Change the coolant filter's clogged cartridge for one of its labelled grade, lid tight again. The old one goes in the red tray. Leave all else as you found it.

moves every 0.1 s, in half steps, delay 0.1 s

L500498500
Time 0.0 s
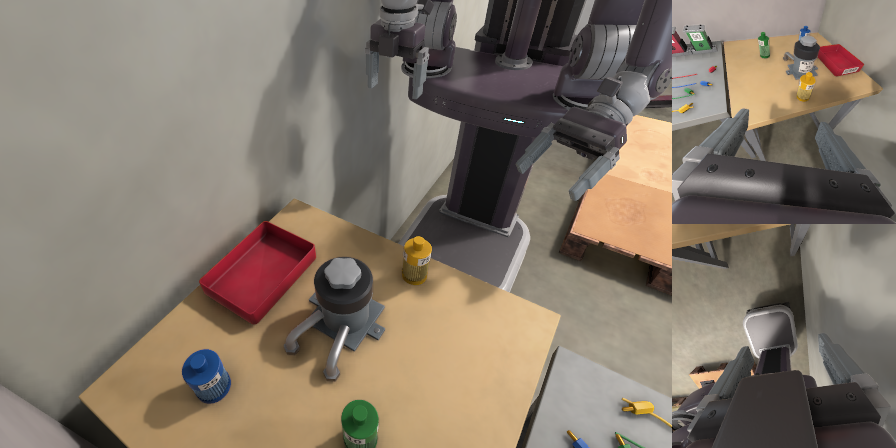C545 R525599451500600500416500554094e551508506 L583611386430553452449510585094e628516440

R500494500 L500494500
R500480500e501482501 L501480501e501482501
R501462501e501464501 L501462501e501464501
R500450503e501454501 L501450501e500454503
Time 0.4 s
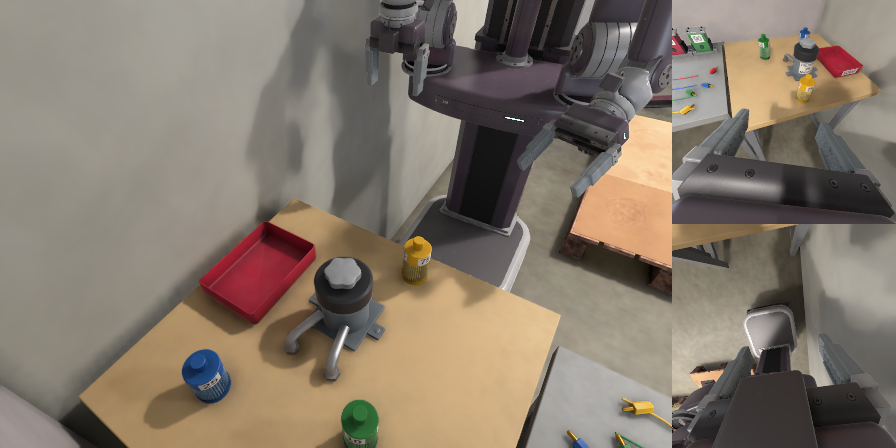C545 R525596451500600499416500554094e551507506 L583607386430553452449510585094e629515441

R500448503e501456504 L499448501e501452507
R500452500e501458501 L499452501e500456503
R500460500e499458499 L500460500e500460497
R500472500e496458493 L500472500e498466486
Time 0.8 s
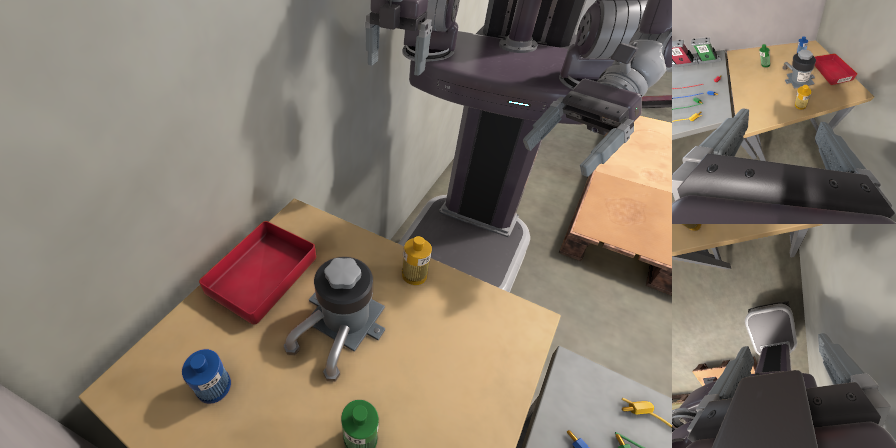C545 R525585451500600499416500554094e551497507 L583597386430553452449510585094e629505442

L500486500e498482489
Le499496496
hold
hold
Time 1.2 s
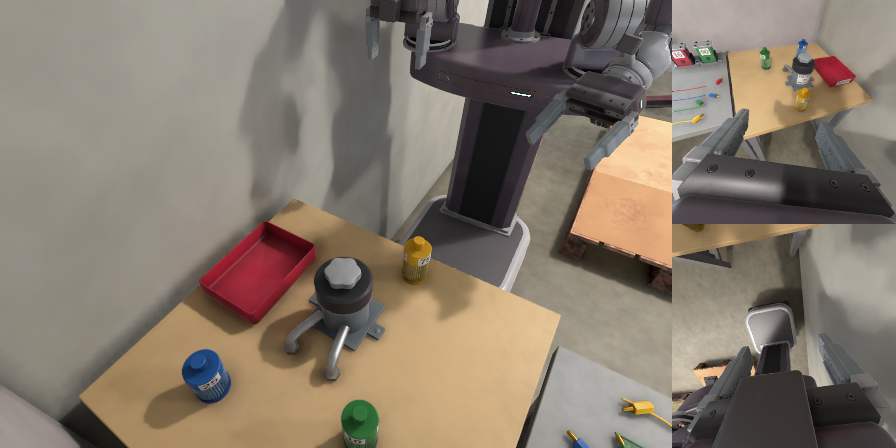C545 R525583451500600500416500554094e550492506 L583595386430553452449510585094e628500440

hold
B501500500
B507500500
B518500500
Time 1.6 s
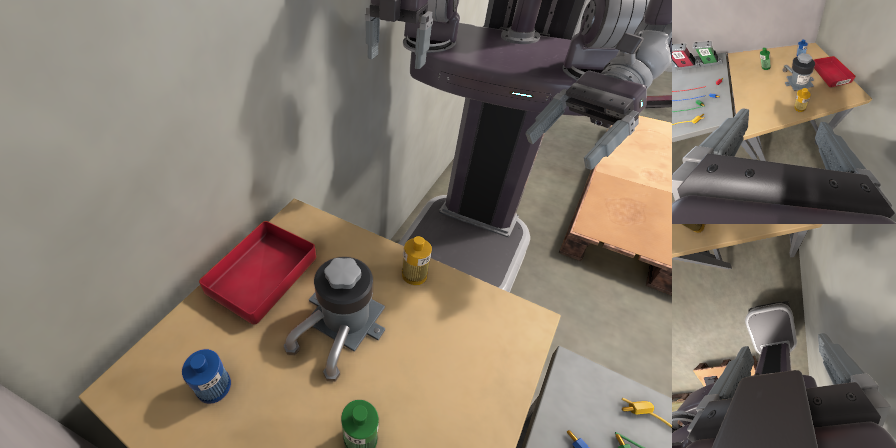C545 R525583451500600499416500554094e550492506 L583594385430553452449510585094e628500440

R497500497 B531500500
B542500500
B552500500
B559500500
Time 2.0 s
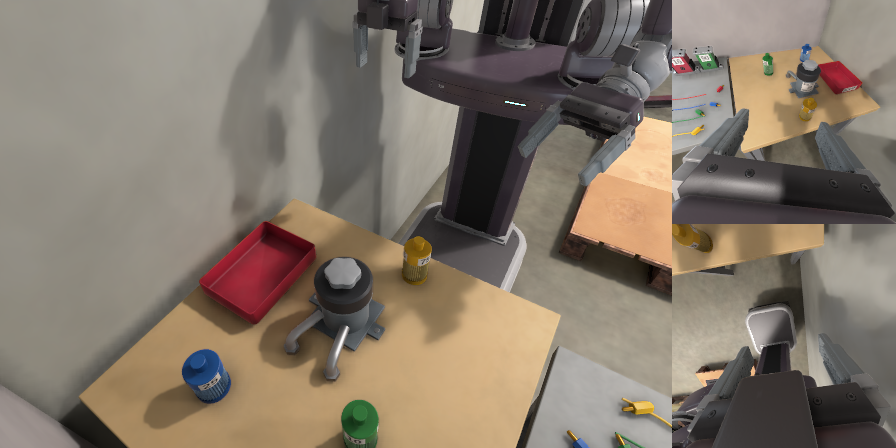C545 R517583439500600499416500554094e544492495 L575594373430553452449510585094e622500430

B563500500
B564500500
B564500500
B562500500
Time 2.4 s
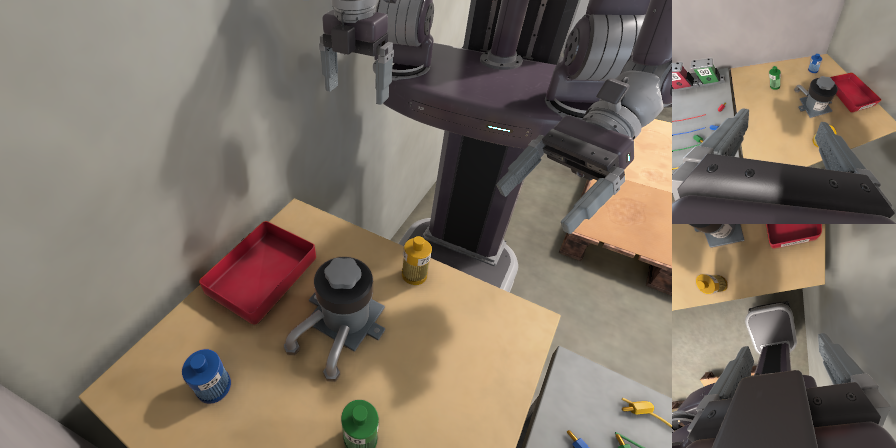C545 R501583412500600500416500554094e526492467 L559595347430553452449510585094e604500402

B556500500
B548500500
B539500500
B528500500
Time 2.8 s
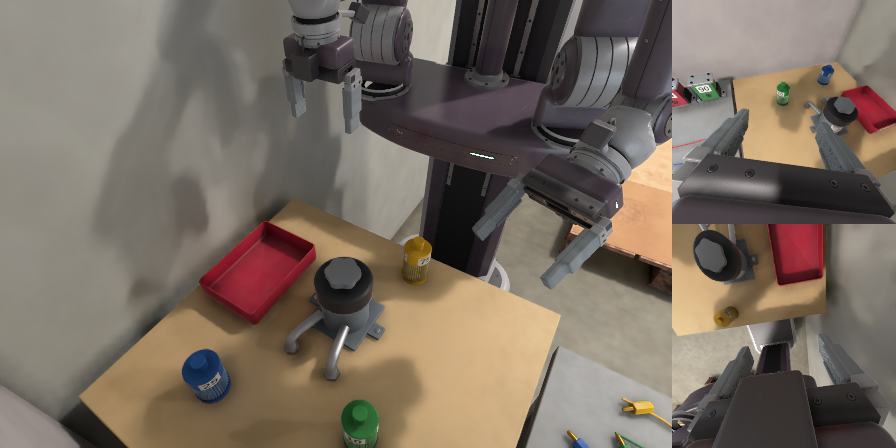C545 R489583394500600500416500554094e515492450 L547595329430553452449510585094e592500384

B515500500
hold
hold
hold
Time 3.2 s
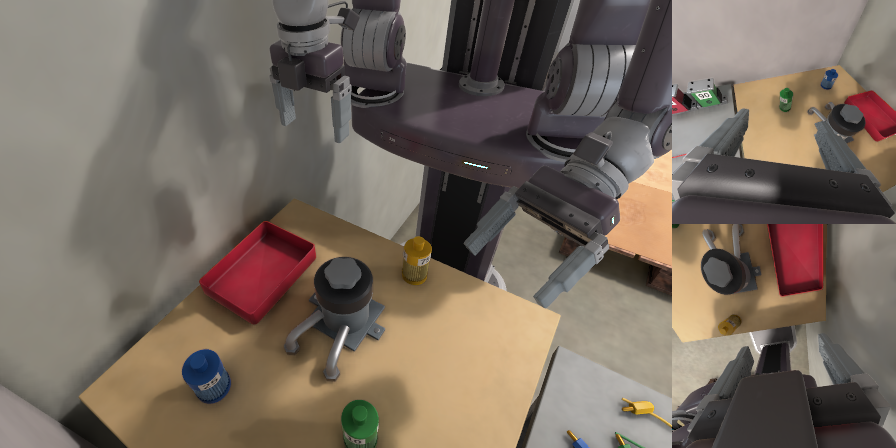C545 R487583391500600499416500554094e513492447 L545594326430553452449510585094e590500381

hold
hold
hold
hold
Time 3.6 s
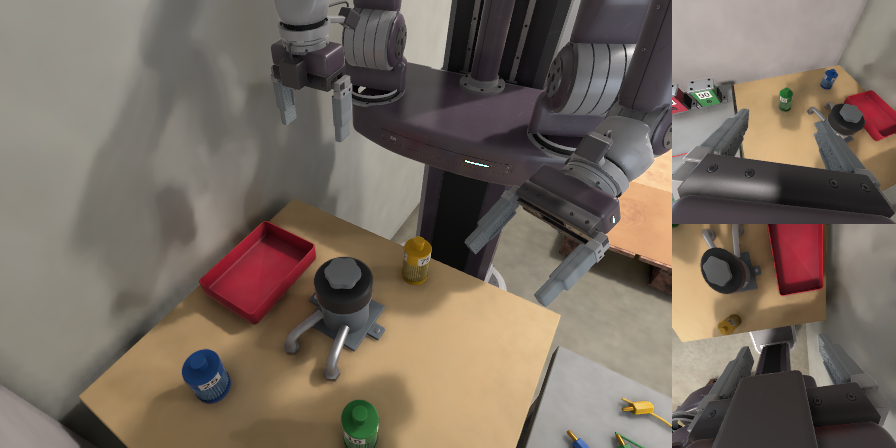C545 R487583391500600500416500554094e512492446 L545595326430553452449510585094e590500381

hold
R493504498494502502500 L496500504495506497500
R483512493485502508500 L491500505491516492500
R471524488475504514500 L482500510482530486500
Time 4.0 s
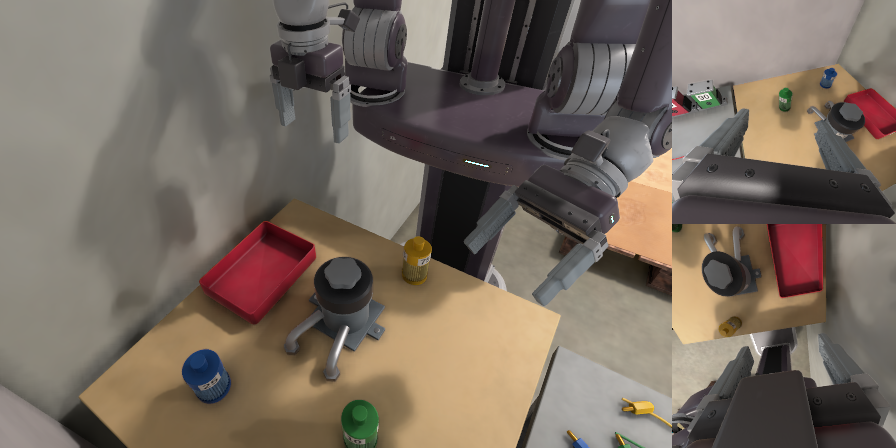C545 R486583391498600496416501555094e512492446 L544595326430553453452513587094e590500381

R457536482466506519500e505498512 L475502514476542481500
R446544478459508526500e501500501 L469504516467554478500
R438548475454510530460e494504490 L468506518460560476500e490502474
R436546476457508530460e482510473 L466506519459562478500
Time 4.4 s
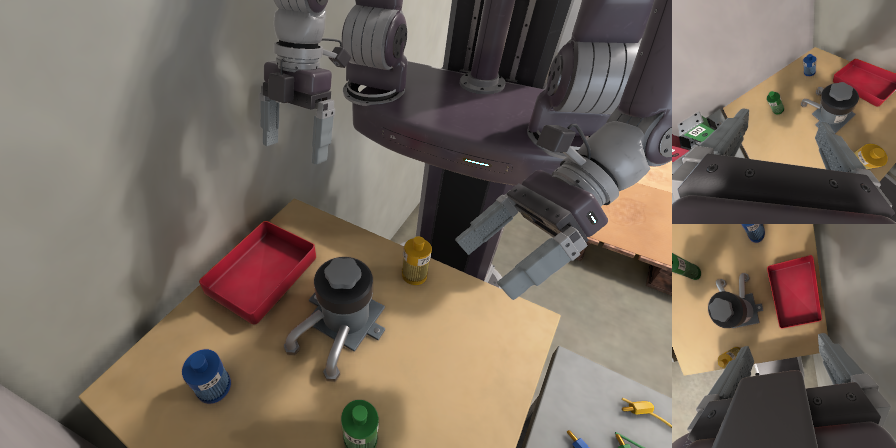C545 R476592386483594472419503558094e513492448 L539595329424556467487537592094e589501378

R436544479460508530460e466516455 L466506519459564480500
R436544482463508530489e450524437 L468506521459566480500
R436544485467508529500 L469506519459564483500
R444538485473506527500 L471506518458564486500
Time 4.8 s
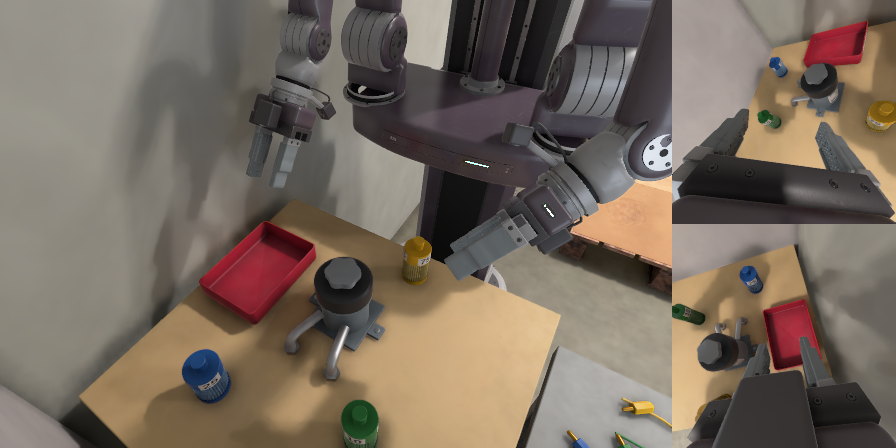C545 R460603381460575447422502563045e502498434 L531597334421561489540564566094e586502373

R455530489480506523500 L472506519457564487500
R471522494486504518500 L473506518457566490500
R483514499491502511500 L473506518458566492500
R492506499494502505500 L476506518457566493500
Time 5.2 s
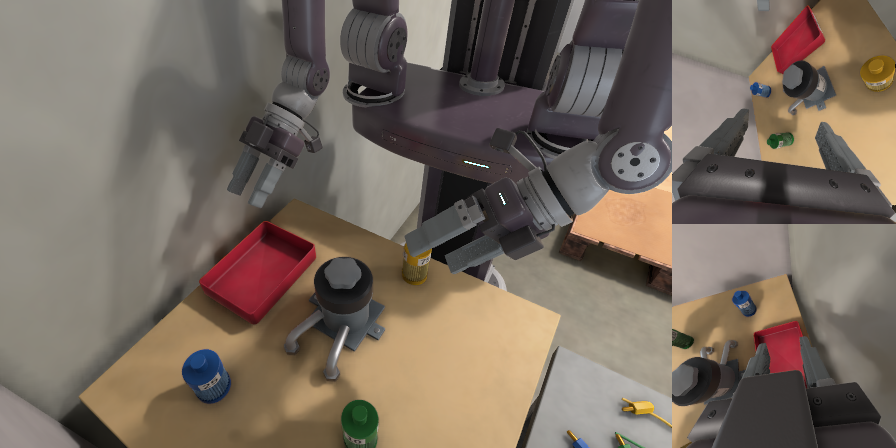C545 R453609379450563441424500565045e492505425 L525599337426566507567573515094e583504370

L476506518458566495500
L476508518459566496500
L476508516458566497500
L479508516459568499500
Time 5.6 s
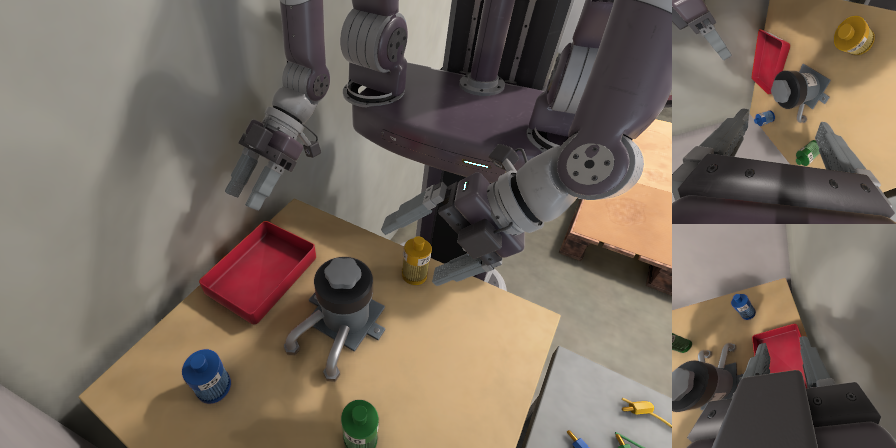C545 R453609379449562440424500565045e492506424 L520601340435573520562567459094e578506368

L479506516460568498500
L478508514462568499500
Re511502512 L478508514462568502500e483504496
L478508514462568502500e470502497
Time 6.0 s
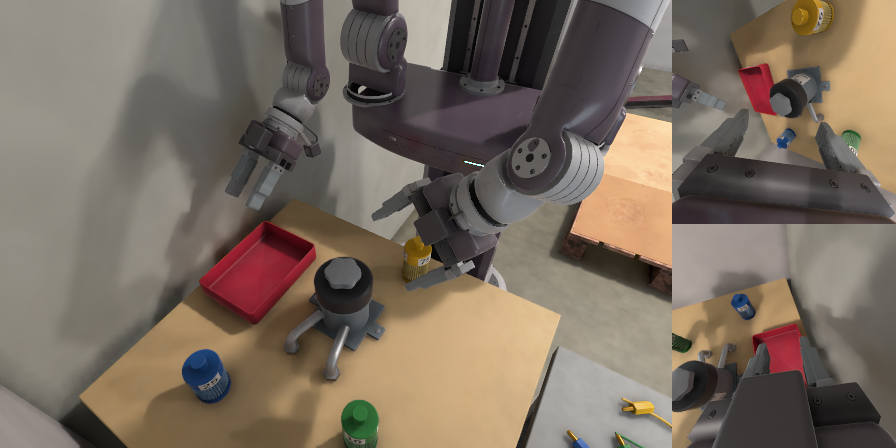C545 R453609379449562440424500565045e493506425 L515603343448581528529548417094e572508367

L478508514463570501500
L479508513464570502500
L479510513464570502500
L480510510467572502500
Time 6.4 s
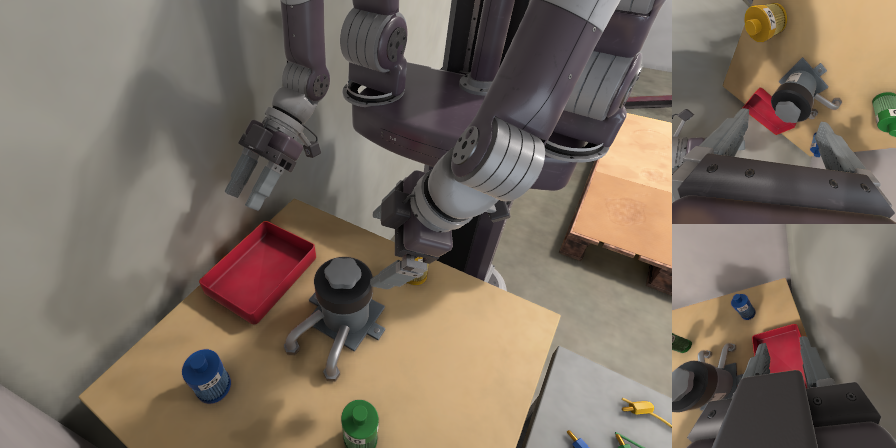C545 R453609379449562440424500565045e493506425 L510605346463588529479523405094e566509368

L480510510469572501500
L480510510469572501500
L480510510469572501500
L480510510472572501500
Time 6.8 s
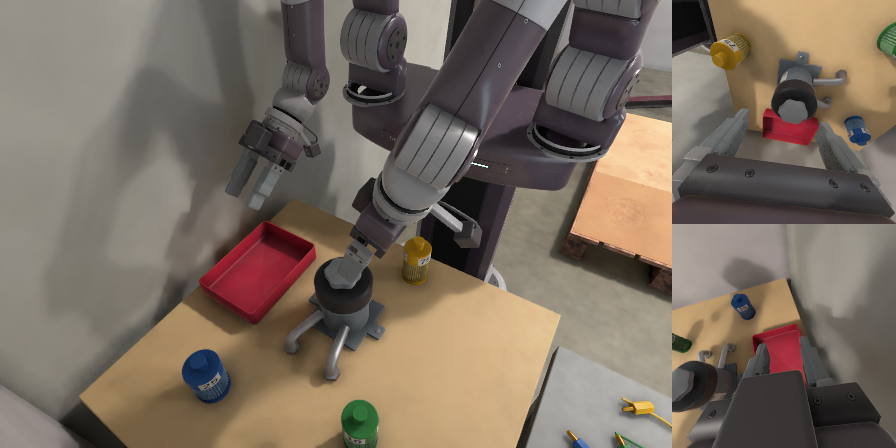C545 R453609379449562440424500565045e493506425 L506608347476594526436505423094e561510368

L480512510473574500500
L481512509473574500500
L480512507475574498500
L481514506475574496500
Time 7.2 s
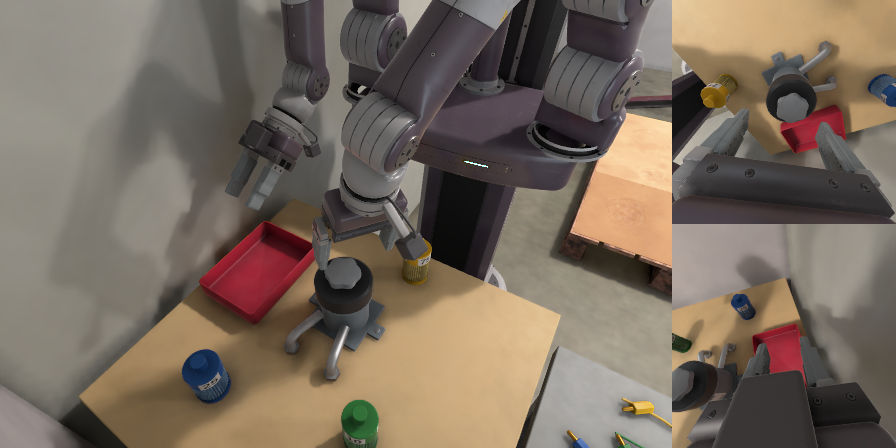C545 R453609379449562440424500565045e493506425 L501611349490598515403494477094e553514371

L481516506476572494500
L484514506480564496500
L488512505483554496500
L493508504489538496500
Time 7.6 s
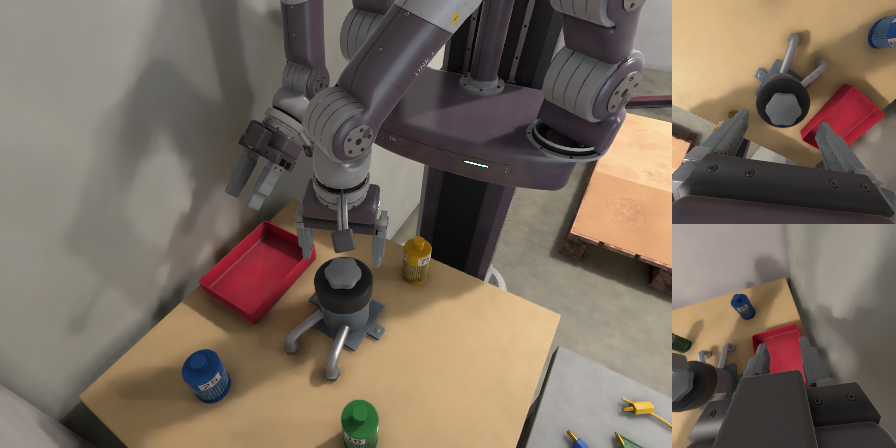C545 R453609379449562440424500565045e493506425 L497614349498600504402497521094e548516374

L496504501495522497500
L500500500497508500500
hold
hold
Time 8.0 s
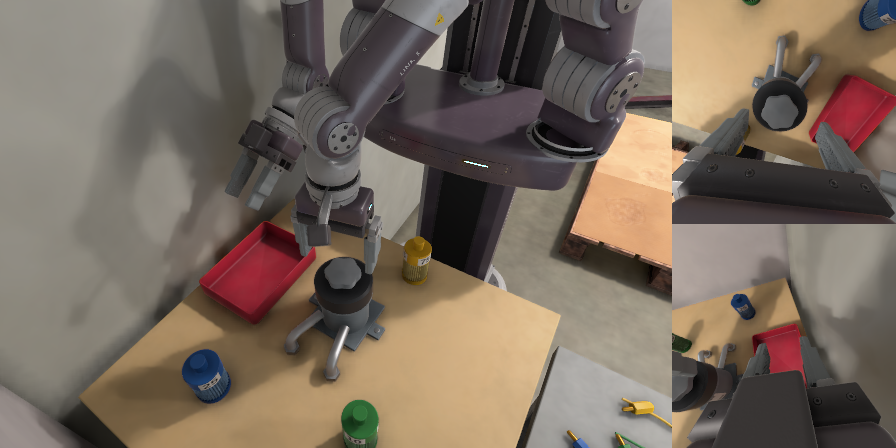C545 R453609379449562440424500565045e493506425 L496615349500600500407500536094e546517375

L501498501
L501498501500500500500
hold
hold
R503496500
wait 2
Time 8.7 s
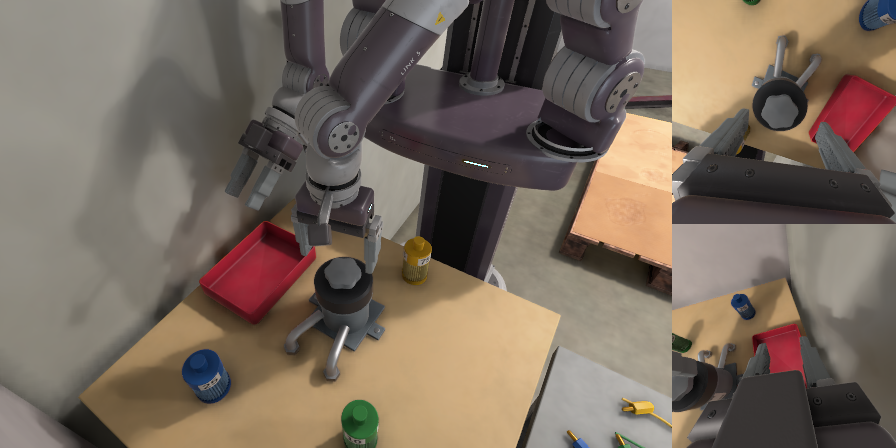C545 R453609379449562440424500565045e493506425 L496615350500600500406500535094e546517375

hold
L504506499500500500480
L506516495
L507526493
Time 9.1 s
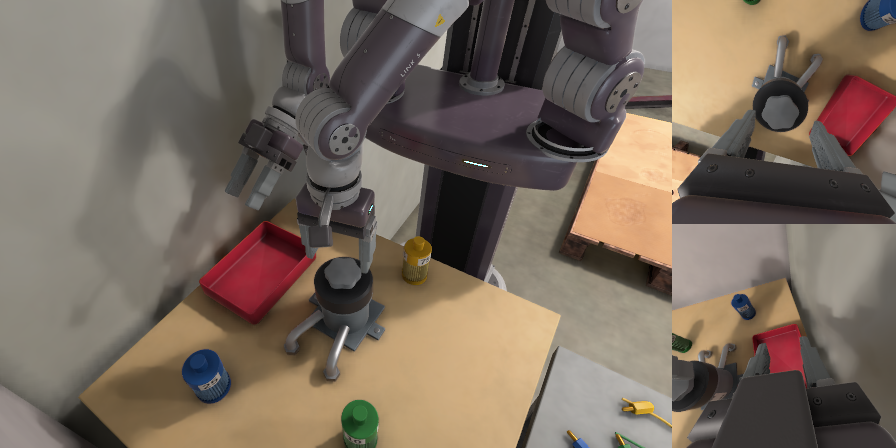C545 R453609379449562440424500565045e493506425 L496616349500600500406500535074e546517375

L507532493
L506532498
L504528499
L503516500
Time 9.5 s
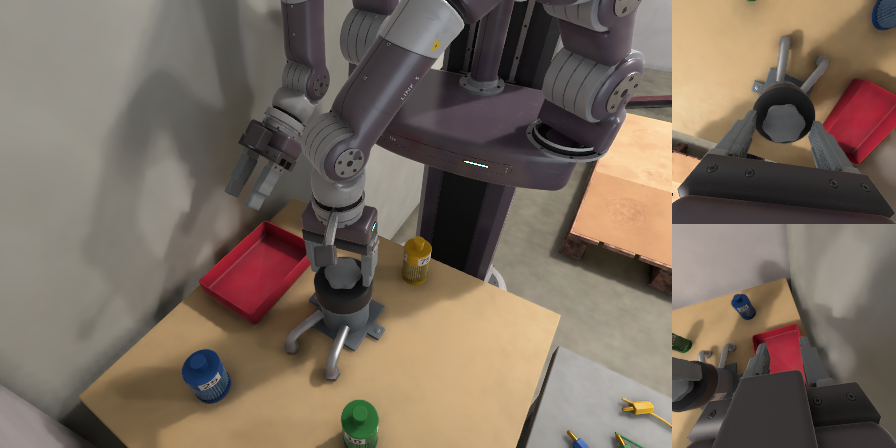C545 R453609379449562440424500565045e493506425 L497624348500600500406500535074e544521373

L503506500500500500460
L501500501500500500460
L501498501499498501460
L503498500500492500490
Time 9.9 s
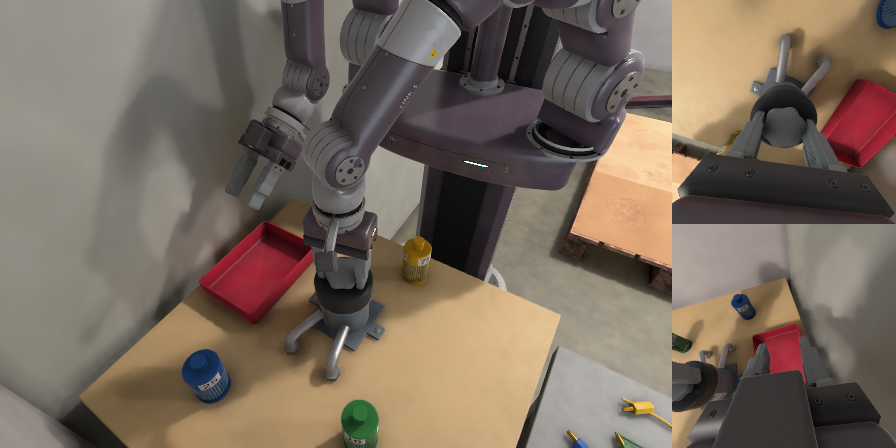C545 R453609379449562440424500565045e493506425 L497625348500600500406500535053e543522373

L503498500500484500490
L503498500500472500490
L503498500500458500500
L503498500500442500500
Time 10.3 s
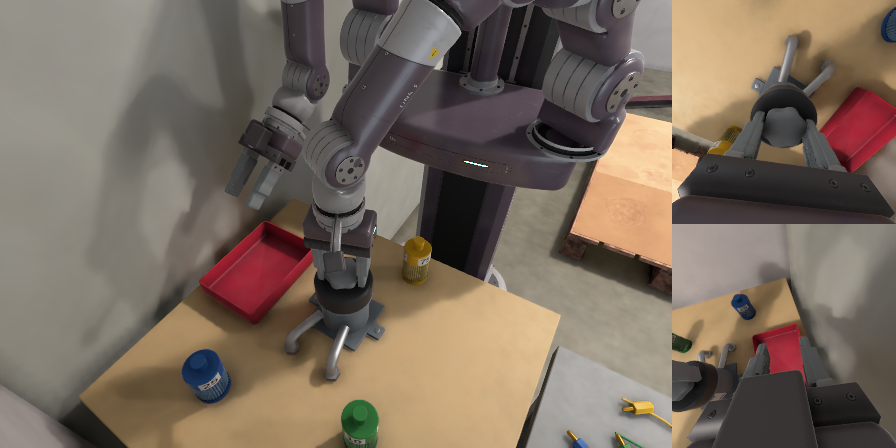C545 R453609379449562440424500565045e493506425 L497625348500600500401500517053e544522373

L503498500501430501500
L503498500501412501500
L503498500503396500500
L503498500503388500500
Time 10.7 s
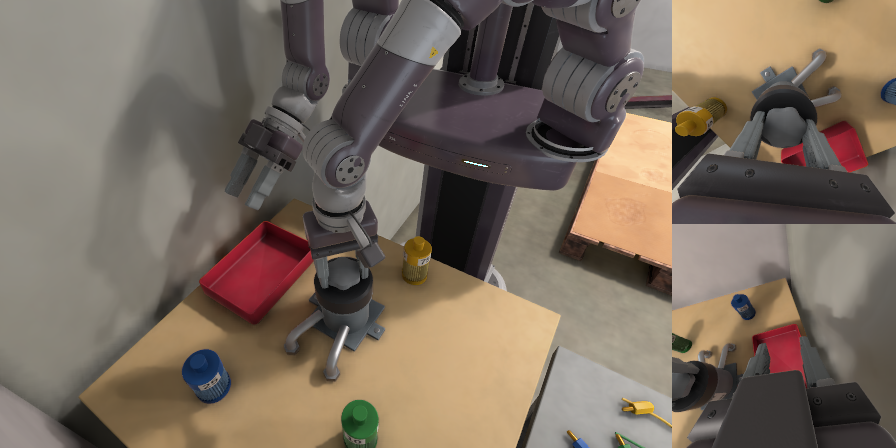C545 R453609379449562440424500565045e493506425 L497625348500600500411500455053e544521373

L503496500503388500500
L503496500503390500500
L503496500503388500500
L503496500504388502500
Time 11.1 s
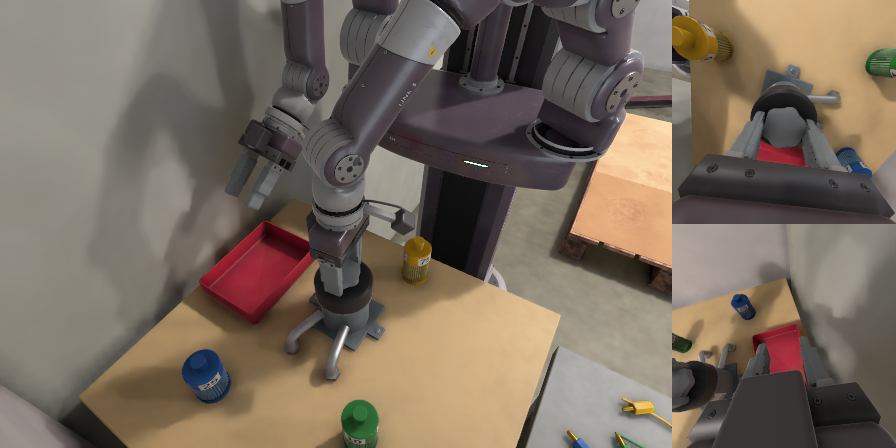C545 R453609379449562440424500565045e493506425 L497625348500600499464499407053e543521373

L503496500504388502500
L503496500504390502500
L503496500504388502500
L503496500503388503500
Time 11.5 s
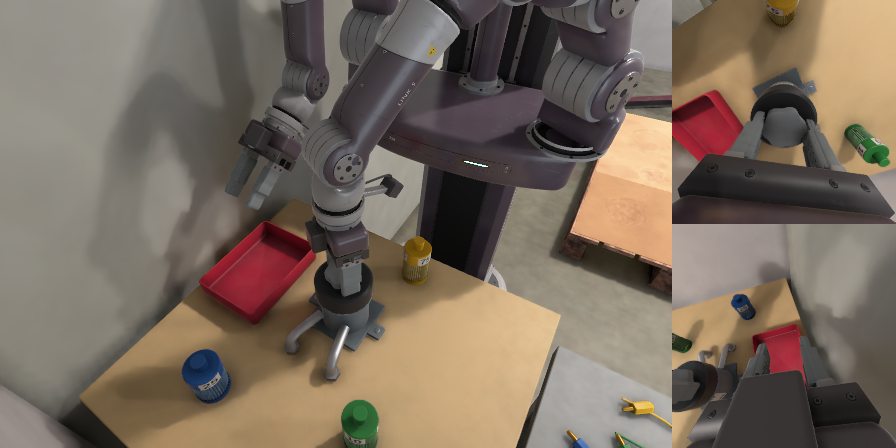C545 R453609379449562440424500565045e493506425 L497625348501600499545499411053e543521373

L503496500503388503500
L503496500503390503500
L503496500503390503500
L503496500503388503500
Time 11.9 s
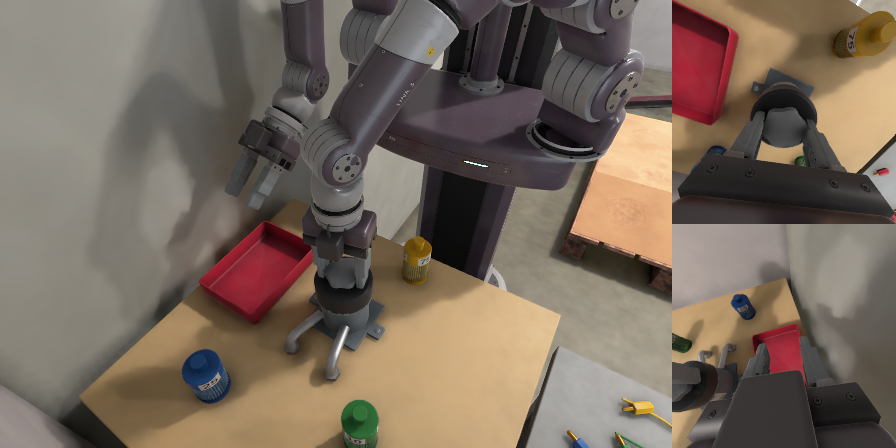C545 R453609379449562440424500565045e493506425 L497624348501600499596498474053e543521373

L503496500503388503500
L503496500501388504500
L503496500501388504500
L503496500501388504500
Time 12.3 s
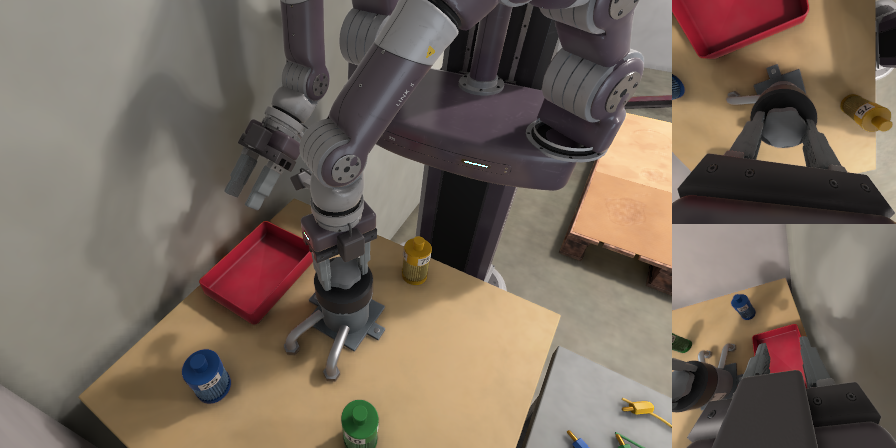C545 R453609379449562440424500565045e493506425 L497624348502600500578499562053e543521373

L503496500501390504500
L503496500501404504500
L503496500500426503517
L503496500500462503500
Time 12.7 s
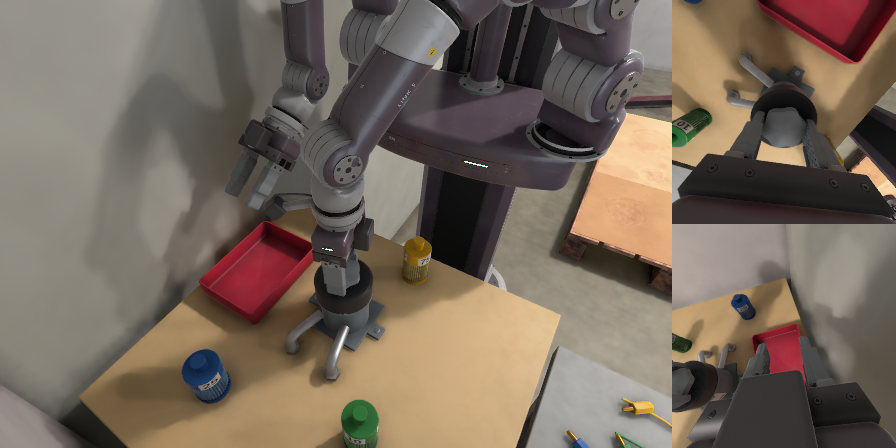C545 R453609379449562440424500565045e493506425 L497624348501600501524499597053e543521373

L503496500500500503500
L503498500499544501500
L500500500499578501500
L500500500499600501500
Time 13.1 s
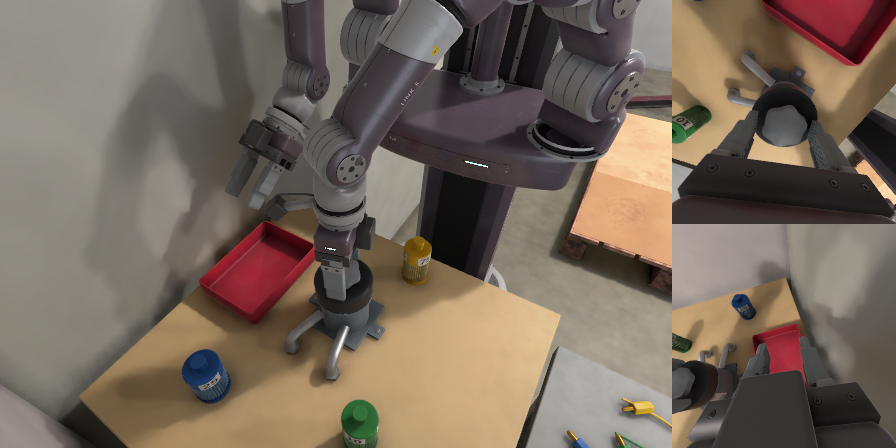C545 R453609379449562440424500565045e493506425 L498624348500600500535500593070e544521373

L501498501499610501500
L503498500499612501500
L503498500499612501500
L501498501500612500500
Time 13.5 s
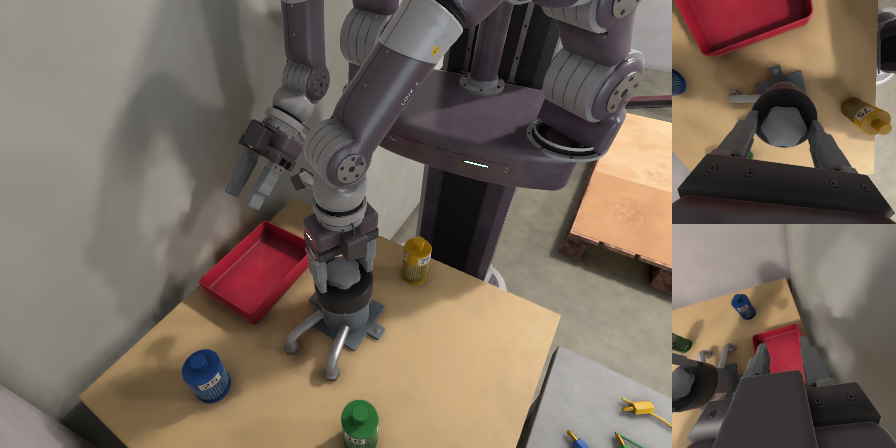C545 R453609379449562440424500565045e493506425 L497624348500600500592500539070e544521373

L501498501500612500500
L501498501499612501500
L503498500499612501500
L503498500497610500500
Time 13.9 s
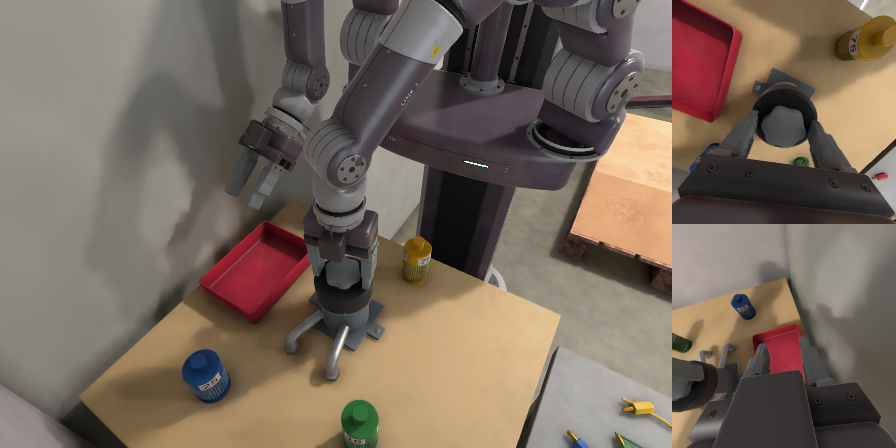C545 R453609379449562440424500565045e493506425 L497624348500600501590501457070e544521373

L503498500497612500500
L501498501499612501500
L501498501500612500500
L503498500500612500500
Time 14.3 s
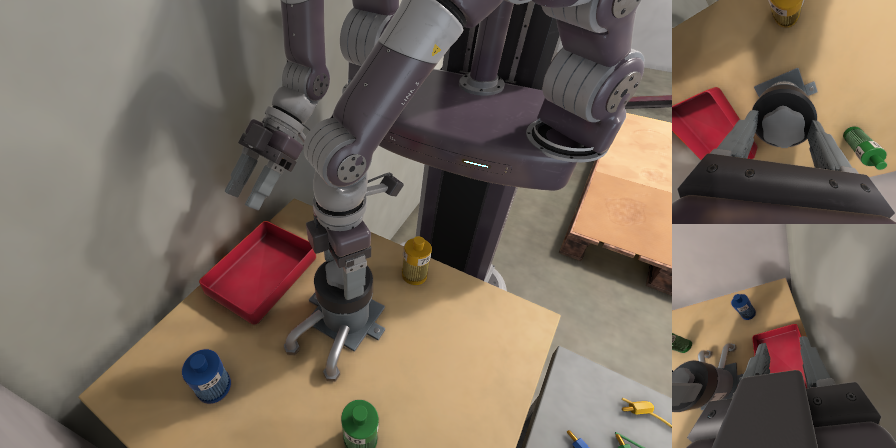C545 R453609379449562440424500565045e493506425 L497624348500600501519501402070e544521373

L503498500499612501500
L501500501499612501500
L501498501497612500500
L500498500497612500500
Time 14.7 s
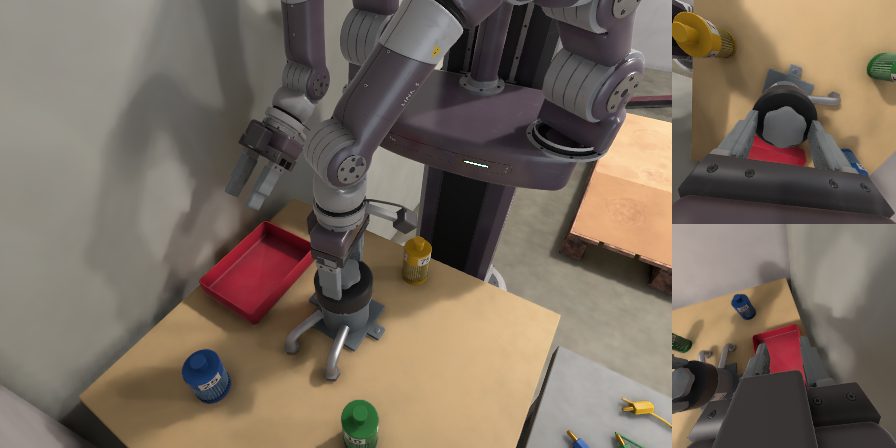C545 R453609379449562440424500565045e493506425 L497624348500600501449501414070e544521373

L503498500499612501500
L503498500499612501500
L503498500499612501500
L501498501499612501500
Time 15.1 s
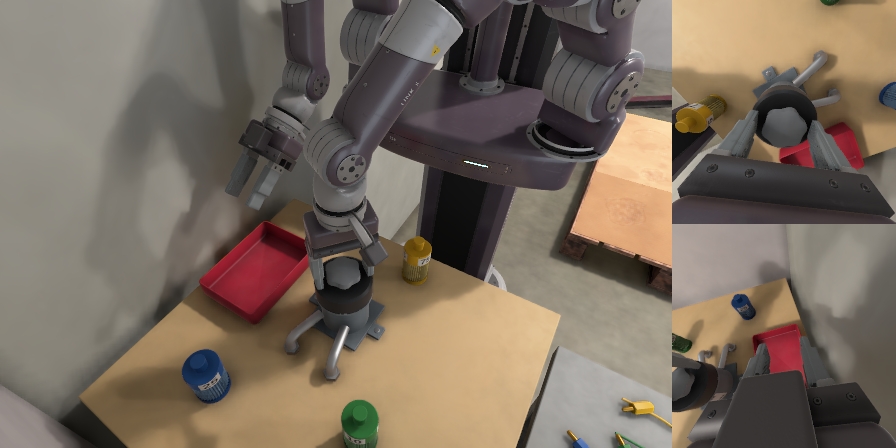C545 R453609379449562440424500565045e493506425 L497624348500600500402500481070e544521373

L501498501499610501500
L501498501499604501500
L503498500499594501500
L503498500500558500500
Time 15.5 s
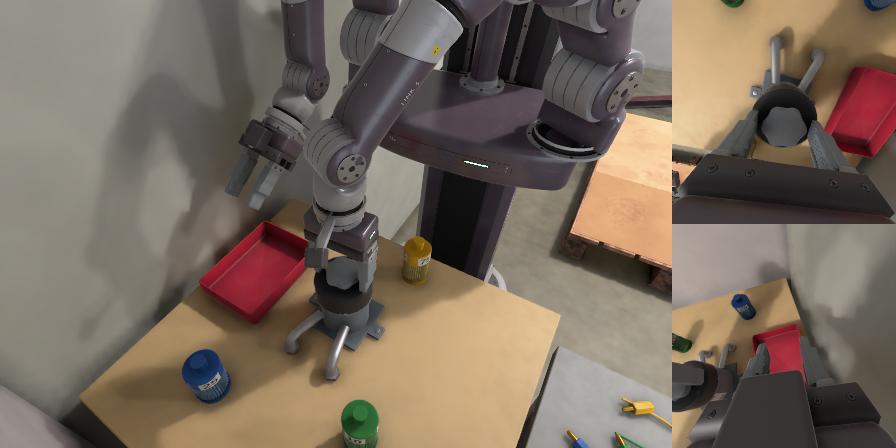C545 R453609379449562440424500565045e493506425 L497624348500600500418499557070e544521373

hold
hold
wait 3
L504498502
hold
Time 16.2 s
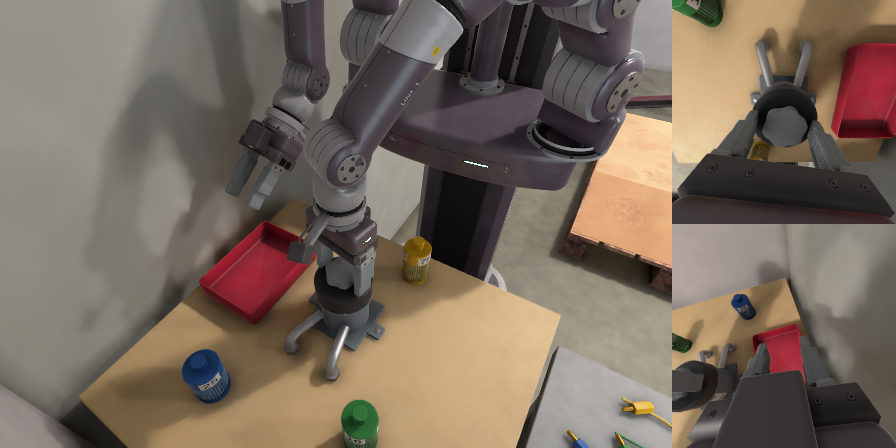C545 R453609379449562440424500565045e493506425 L498624348500600501428499570070e544521373

hold
hold
L501498501500496500460
L501498501500486500460
L501498501500456500460
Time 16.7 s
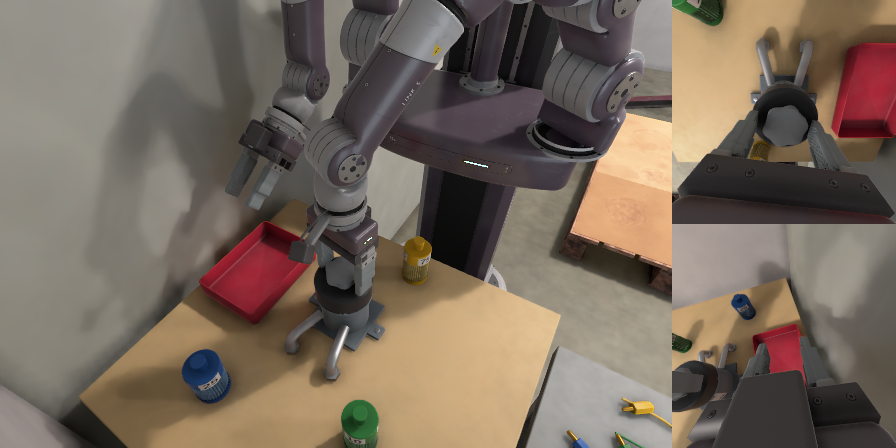C545 R453609379449562440424500565045e493506425 L498624348500600501427499569062e544521373

L501498499500422500490
L503498497500400500490
L504498499501392499490
L504498499501388499500
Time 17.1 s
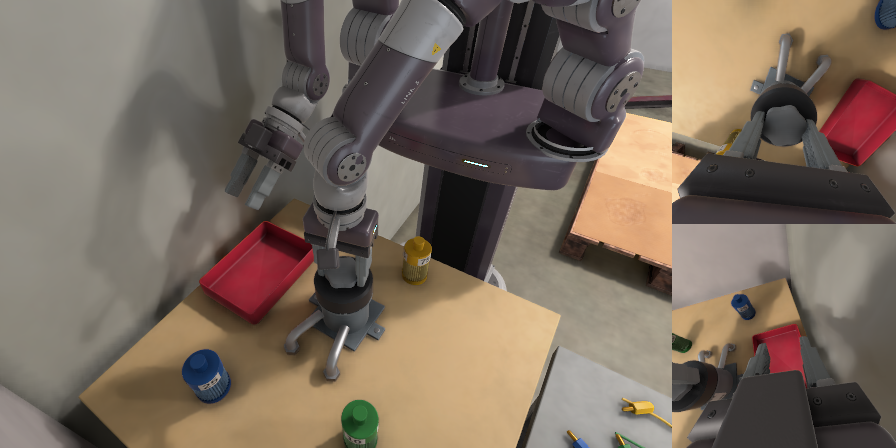C545 R453609379449562440424500565045e493506425 L497624348499600500403499525054e544521373

L504498499501388499500
L504498499503388500500
L506498498503388500500
L507498499503388500500
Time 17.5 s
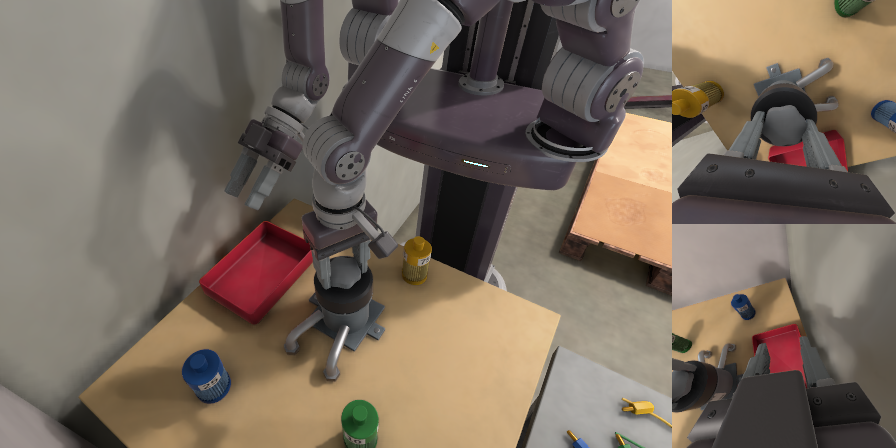C545 R453609379449562440424500565045e493506425 L497624348500600499423499437054e544521373

L507498499503388500500
L507498499503388500500
L508498501504388502500
L508498501504388502500
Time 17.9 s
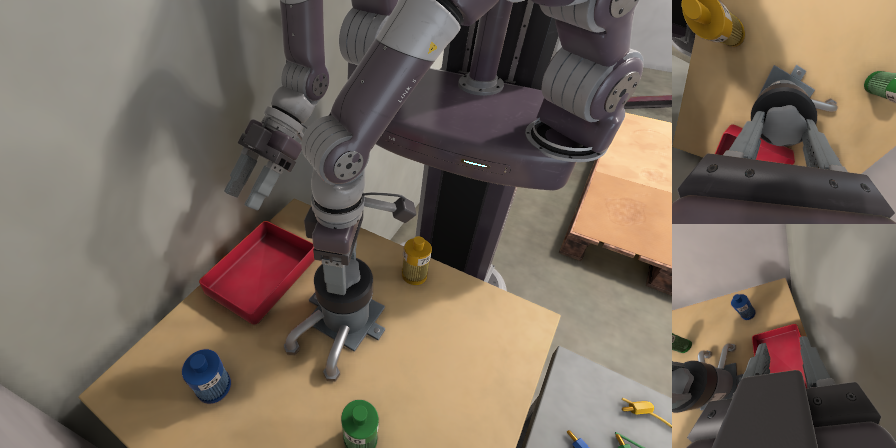C545 R453609379449562440424500565045e493506425 L497624348500600499485499401054e544521373

L507498502506388500500
L507498502506388500500
L508496503506386500500
L508496503507386502500
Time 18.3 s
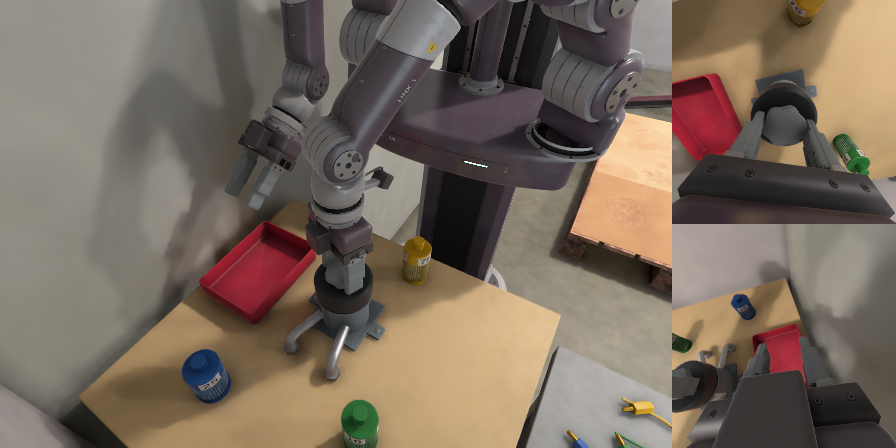C545 R453609379449562440424500565045e493506425 L497624348500600498571498429054e544521373

L507496505505388503500
L507496505505390503500
L505496503504388504500
L504496504505386506500
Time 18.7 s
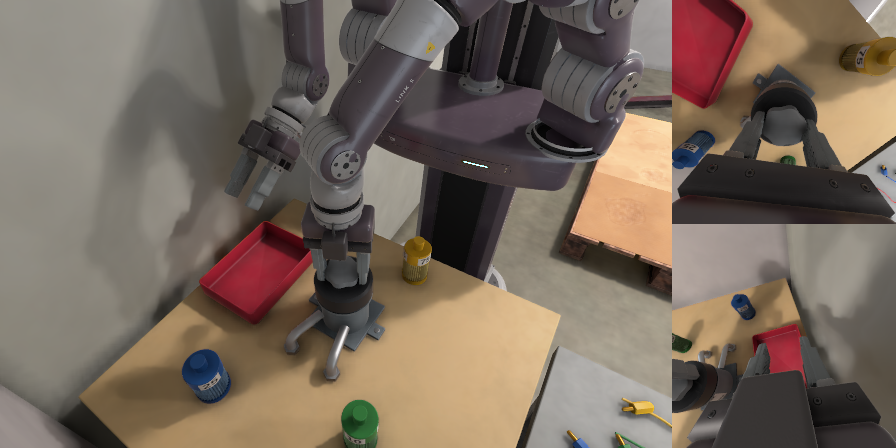C545 R453609379449562440424500565045e493506425 L497624348502600498600498506054e543521373

L504496504505388506500
L504496504502388506500
L503496503501390504500
L503496503500396506500
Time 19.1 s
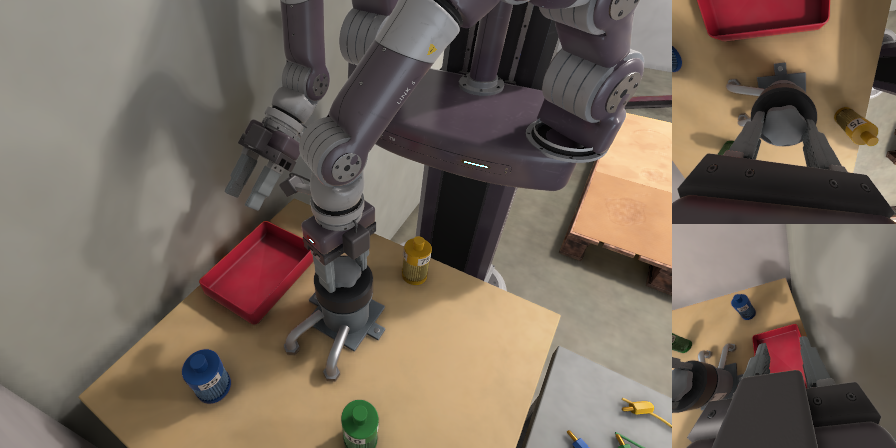C545 R453609379449562440424500565045e493506425 L498623348502600500570498571054e543521373

L503496503498408504517
L501496501498446504500
L501498501498492504500
L501500501500542503500
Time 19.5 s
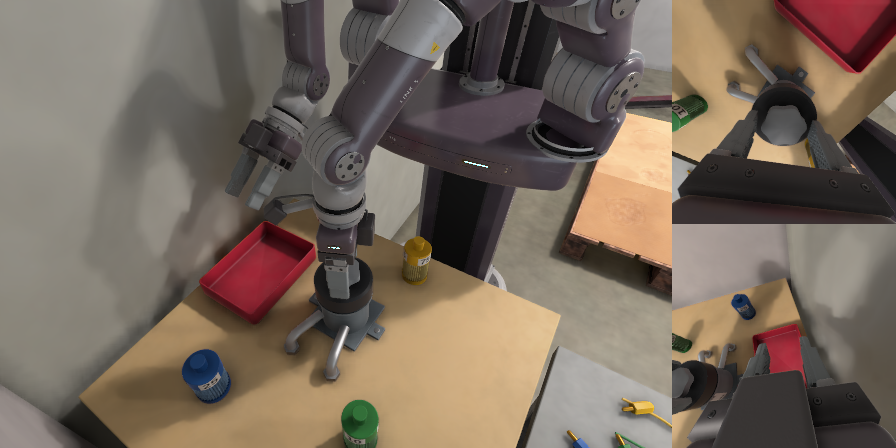C545 R453609379449562440424500565045e493506425 L498623348501600500515499599071e544520373

L500498500499580501500
L501498499499602501500
L503498500499608501500
L501498501499612501500
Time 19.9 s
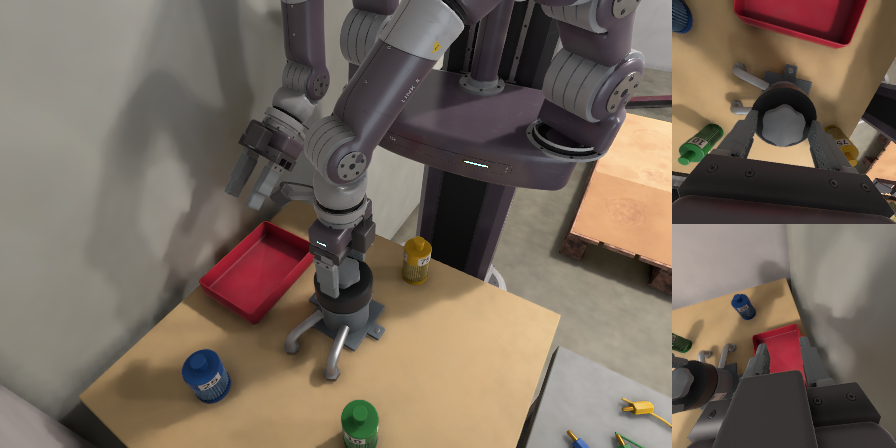C545 R453609379449562440424500565045e493506425 L498623348500600500568500573071e544520373

L501498501499612501500
L501498501497612500500
L503498500499612499500
L503498500500612500500
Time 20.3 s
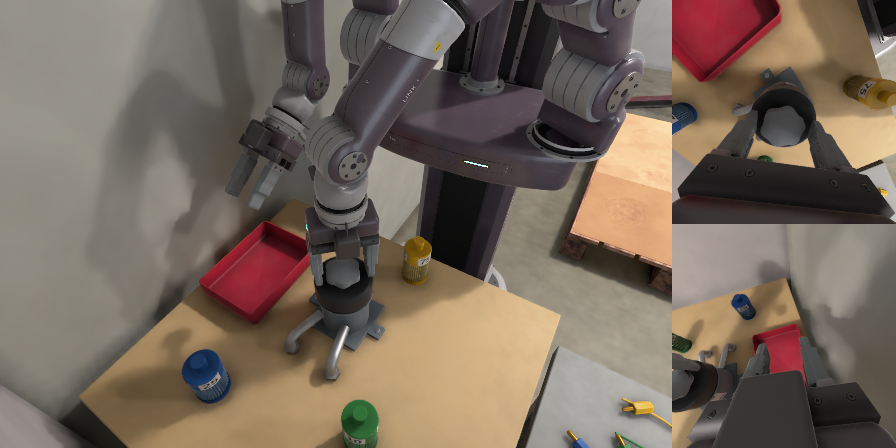C545 R453609379449562440424500565045e493506425 L498623348500600500600500509071e544520373

L503498500500612500500
L501498501499612501500
L501498501499612501500
L501498501499612501500
